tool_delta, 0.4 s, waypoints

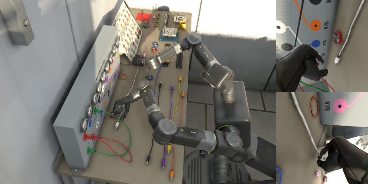R 3 1150 1428, 10 64 76, -98 -5 17, 3, tips 14 34 124, 16 59 125, 7 45 63, -10 43 56, -22 41 51. L -106 1114 911, -23 65 -73, 96 4 -27, 9, tips 15 -30 125, 15 -64 125, 6 -43 74, -10 -40 66, -21 -39 59. Base. Camera 1182, 0 71 71, 100 0 0

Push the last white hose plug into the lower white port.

R499498501500500500497t502513496i502488496m500500500r500500500l500500500 L507491501497498496500t500500500i500500500m500500500r500500499l500500499 B500500500
